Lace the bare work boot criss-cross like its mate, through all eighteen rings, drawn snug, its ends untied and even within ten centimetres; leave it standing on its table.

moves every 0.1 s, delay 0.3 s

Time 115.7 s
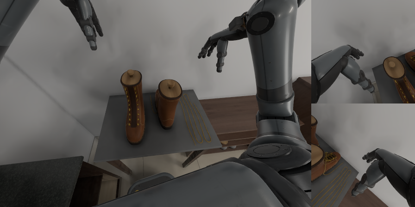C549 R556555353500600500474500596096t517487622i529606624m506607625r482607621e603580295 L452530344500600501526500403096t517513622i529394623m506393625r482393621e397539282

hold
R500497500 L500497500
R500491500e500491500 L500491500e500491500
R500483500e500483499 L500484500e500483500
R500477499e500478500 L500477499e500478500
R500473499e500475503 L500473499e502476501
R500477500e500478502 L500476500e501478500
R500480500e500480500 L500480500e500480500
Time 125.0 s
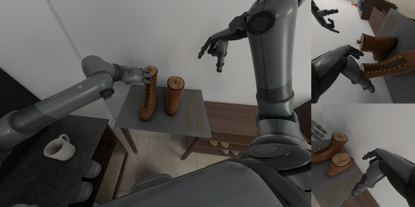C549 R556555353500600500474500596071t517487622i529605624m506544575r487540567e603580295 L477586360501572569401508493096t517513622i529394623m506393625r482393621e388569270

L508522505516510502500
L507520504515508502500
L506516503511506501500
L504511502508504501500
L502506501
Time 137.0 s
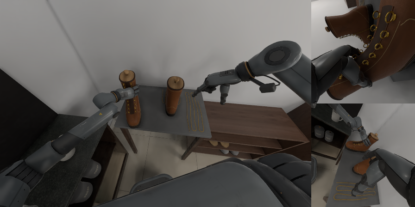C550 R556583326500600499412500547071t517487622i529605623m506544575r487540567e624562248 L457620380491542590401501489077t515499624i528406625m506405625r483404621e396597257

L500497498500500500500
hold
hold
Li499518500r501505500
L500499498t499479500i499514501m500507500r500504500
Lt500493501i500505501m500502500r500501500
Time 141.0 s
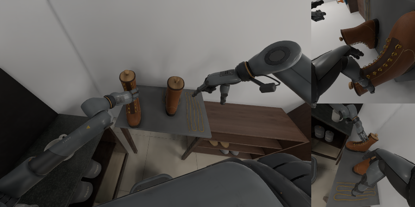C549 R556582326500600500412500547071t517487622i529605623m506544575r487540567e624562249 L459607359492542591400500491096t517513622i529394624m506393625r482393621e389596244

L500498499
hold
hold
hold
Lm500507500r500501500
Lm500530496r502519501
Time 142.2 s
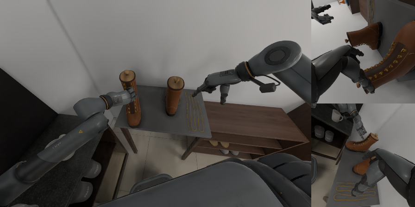C549 R556582326500600500412500547071t517487622i529605623m506544575r487540567e624562249 L459602354492542590400500491074t517513622i529394624m506451595r487453597e386594241

Lr500499496
Lm500500499
hold
hold
hold
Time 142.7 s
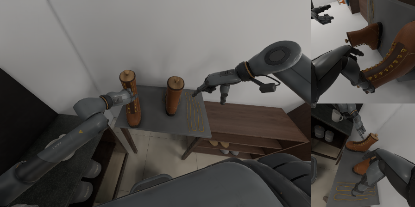C549 R556582326500600500412500547071t517487622i529605623m506544575r487540567e624562249 L459602354492542590400500491072t517513622i529394624m506456575r487460568e386594241

L499500499498501498500t500493502i500502501
L498501499496502495500t500486502i499507501
L497502499493503493500t500483499i499512501
L495503499489505491500t500486495i499512500e485475503
L495504498487506488500t500488489i499512495e484468505
L495504498487505488500t500488486i499513488e484464506
L494504499486504489500t500489489i499513485e487464508
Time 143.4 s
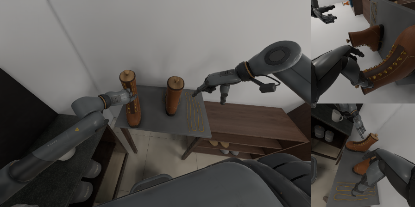C549 R556582326500600500412500547071t517487622i529605623m506544575r487540567e624562249 L459602353497548588400505493055t517501623i528402625m506456575r487460567e383590241

L493503499485504489500t500490494i499511489e492471509
L494503499484503489500t500490498i499510495
L495503498483502489500t500488500i499510499
L496504498483502490500t500490500i499512500
L496504498483501491500t500494500i499511500
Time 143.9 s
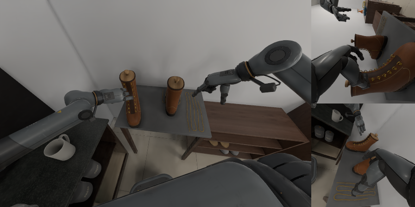C549 R556582326500600500412500547071t517487622i529605623m506544575r487540567e624562249 L456605352516567573403525498026t517482608i527423610m506456575r487460567e376573244

L496504499483500491500t500497500i500505500
L495504499483499491500t500497500i500504500
L495505499482499492500t500504499i500505498r500500499
L495505499482498493500t500504499i500502499
L495505500483497493500t500499500e502497508
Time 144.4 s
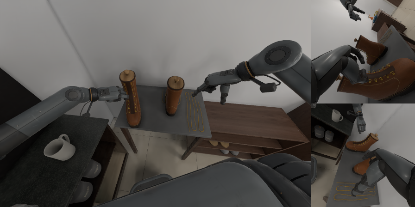C549 R556582326500600500412500547071t517487622i529605623m506544575r487540567e624562249 L454607350531582549409540490006t517470608i525438609m506456575r487460567e377574248

L495505500483496494500t501495498i500503498m500500499r500500499
L495505499483495494500t500499500i500499501m500500501r500500501
L495505499483494494500t499500500i500500501m500500501
L495506499483494495500t499500501i500497502m500500501r500500501
L496505499484493495500
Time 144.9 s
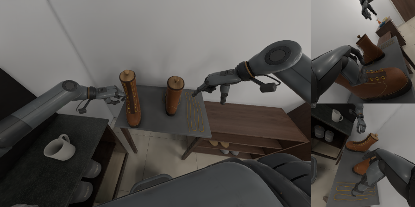C549 R556582326500600500412500547071t517487622i529605623m506544575r487540567e624562249 L452610349541589522416546471004t518469608i525441608m506456575r487460566e379574252

L496505499484492495500t500498500i500499500
L495505498484492495500
L495506498484491495500
L495506498485490496500e498494499
L495505499485490496500e497492499
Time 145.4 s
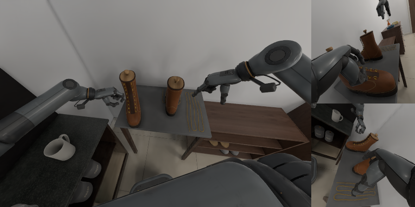C549 R556582326500600500412500547071t517487622i529605623m506544575r487540567e624562249 L450613348549587500426541446004t517468608i525440609m506456575r487460567e380573254

L495505499485489496500
L496506498486489496500
L495506497487488496500
L495506497487487496500
L496505497487487496500
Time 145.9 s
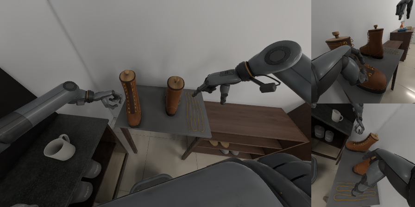C549 R556582326500600500412500547071t517487622i529605623m506544575r487540567e624562249 L447616347558580485442527424003t517467607i525440609m506456575r487460567e379571254

L495505498488487496500
L495506498488487496500
L495506497489486496500
L496505496489485496500
L496505496490485496500e495485493
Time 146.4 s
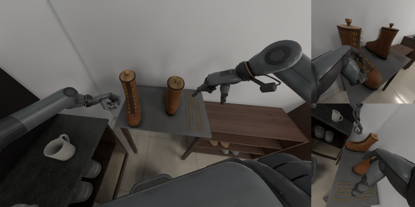C549 R556582326500600500412500547071t517487622i529605623m506544575r487540567e624562249 L445619345568571481464510407003t517467607i525440609m506456575r487460567e377568250

L496505497490485496500
L496506497491484496500
L496506496491484496500
L496505496492484495500
L495506496493484496500
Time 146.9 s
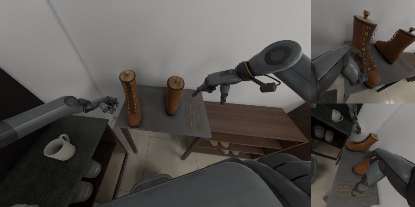C549 R556582326500600500412500547071t517487622i529605623m506544575r487540567e624562249 L443622344578562487491491401003t517467607i525440609m506456575r487460567e374561247

L496505497494486497500
Re500499500 L499502497495489496500e499497495
L499502497496491496500
L497504497496489497500
L497504497496486496500e500544470
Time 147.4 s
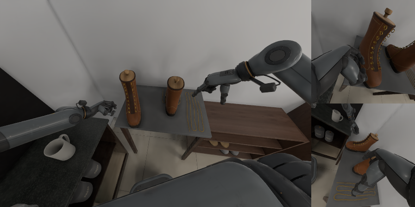C549 R556582326500600500412500547071t517487622i529605623m506544575r487540567e624562249 L441624343584555503518477404003t517467607i525440609m506456575r487460567e373551245

L496505497496484495500
R500500500 L495504497496484495500
L497502498497488496500
L499502499498493498500
L499501500499497499500
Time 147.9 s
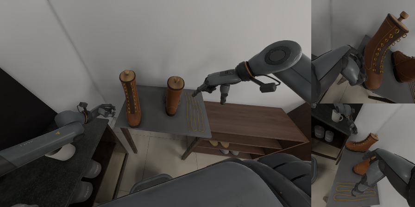C549 R556582326500600500412500547071t517487622i529605623m506544575r487540567e624562249 L440626341585549517537467413003t517467607i525440609m506456575r487460567e373567233

hold
hold
R500508501t500502500i500495501
R500518503t500507502i499488502
R500532506t500512502i499484499
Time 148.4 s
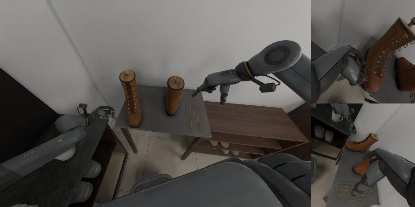C549 R556582326500600500412500547071t517487622i529605623m506544575r487540567e624562249 L439627341584547526546463419003t517467607i525440609m506456575r487460567e374574228

R499543509500501500500t500514501i499486495
R498549510i499489490
R498552510t500505499i499489486
R499554507t500503496i499489489
R500554505501501500500t500507491i499489494
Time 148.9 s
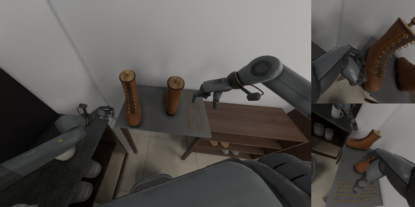C549 R556595329500600499412500547052t517497625i527588623m506544575r487540567e624563248 L439627341584547526546463419003t517467607i525440609m506456575r487460567e374574229

R499553503t500512484i499490498
R499553501t500510487i499489500
R500549500t500509492
R500541500501501500500t500509497
R499527499t500511499i500496500
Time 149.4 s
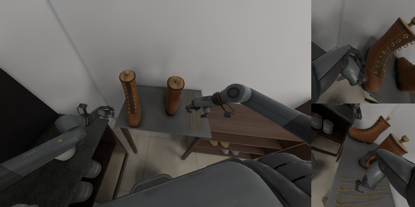C549 R556625332500600499412500548030t517511616i526571609m506544575r487540567e623568250 L439627341584547526546463419003t517467607i525440609m506456575r487460567e374574228

R499514499t500511500
R500505500t500509500
Rt500500499i499496498m500500499r500500499
Ri500500499m500500499
Rt500501500i500501500m500501500
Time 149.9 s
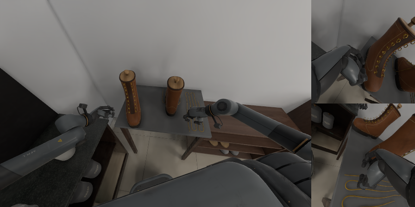C549 R555643332500600500413500549010t517526608i525562609m506544575r487540567e621575250 L439627341584547526546463419003t517467607i525440609m506456575r487460567e374574228

R500501500m500500501
R499507501r500500501
R499515502t501502499i500497499m500499500r500500501
R499524502499500499500t501507496i499492496m500500497r500500498
R499528502t500501499i500499499m500500499r500500499
